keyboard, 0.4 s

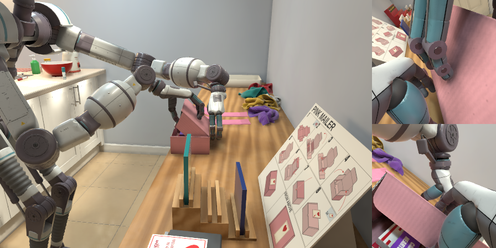R 8 352 1135, 31 95 4, 95 -31 9, 68, tips 22 13 154, 30 102 155, 6 101 154. L 115 418 1138, 0 100 1, 0 -1 100, 70, tips 21 -13 154, 30 -104 154, 5 -104 154. Base. Camera 476, 0 32 95, 100 1 0

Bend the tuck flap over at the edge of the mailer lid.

R> a12 r8 i1 l7 x2 thumb 0 -2 0 index 0 1 0
